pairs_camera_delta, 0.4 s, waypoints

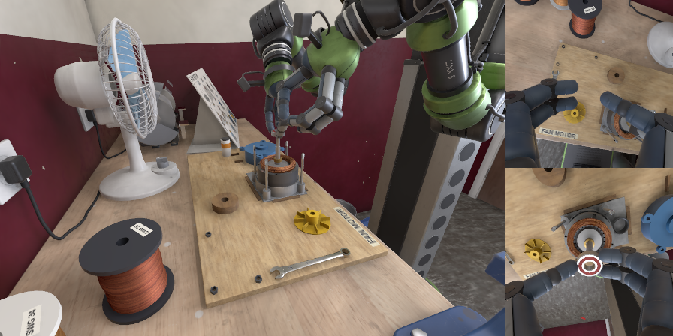R 58 -75 539, 3 90 44, -11 -43 89, 24, tips 0 -22 129, 12 19 130, -12 20 131. L 55 -69 372, -52 83 22, -42 -47 78, 26, tips 0 22 129, 12 -21 131, -12 -21 131. Base. Camera 322, -3 -90 -44

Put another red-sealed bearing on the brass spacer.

R: position x=+0 y=+10 z=+5 grip=-14 thumb thumb_x=+0 thumb_y=+4 thumb_z=-1 index index_x=+0 index_y=-2 index_z=-1 middle middle_x=+0 middle_y=-4 middle_z=-1 | L: grip=-1 thumb thumb_x=+0 thumb_y=-1 thumb_z=+0 index index_x=+0 index_y=+0 index_z=+0 middle middle_x=+0 middle_y=+0 middle_z=+0 | base forward=+0 left=+0 turn_left=+0.0
